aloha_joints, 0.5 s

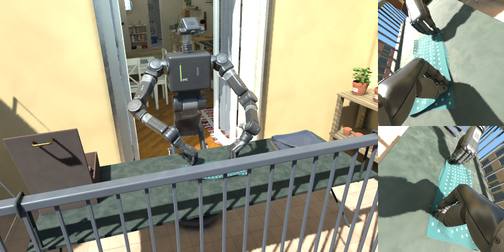R joints 48 31 -70 72 86 -50 -52, 482 -102 770, 0 0 -100, 23 97 0, 0, tips 14 38 124, 19 50 125, 4 50 125, -12 47 122, -28 49 109. L joints 44 24 -48 56 83 -67 -75, 513 149 770, 0 0 -100, -10 100 0, 0, tips 16 -42 125, 24 -51 126, 4 -51 125, -13 -47 122, -28 -49 109. Torso joints 358. Base. Camera 1791 -346 1623, -89 17 -42, 20 98 -4
[0.776, 0.421, -0.846, 0.981, 1.445, -1.169, -1.305, 0.00, 0.016, -0.042, 0.125, 0.024, -0.051, 0.126, 0.004, -0.051, 0.125, -0.013, -0.047, 0.122, -0.028, -0.049, 0.109, 0.845, 0.536, -1.215, 1.250, 1.507, -0.866, -0.914, 0.00, 0.014, 0.038, 0.124, 0.019, 0.050, 0.125, 0.004, 0.050, 0.125, -0.012, 0.047, 0.122, -0.028, 0.049, 0.109, 0.358, 0.000, 0.000, 0.000]

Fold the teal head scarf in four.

[0.775, 0.413, -0.846, 0.962, 1.445, -1.164, -1.318, 0.00, 0.019, -0.071, 0.111, 0.019, -0.034, 0.118, 0.005, -0.044, 0.122, -0.013, -0.047, 0.121, -0.028, -0.049, 0.109, 0.839, 0.526, -1.212, 1.229, 1.511, -0.862, -0.931, 0.00, 0.019, 0.067, 0.112, 0.019, 0.033, 0.118, 0.005, 0.043, 0.121, -0.012, 0.047, 0.122, -0.028, 0.049, 0.109, 0.358, 0.000, 0.000, 0.000]
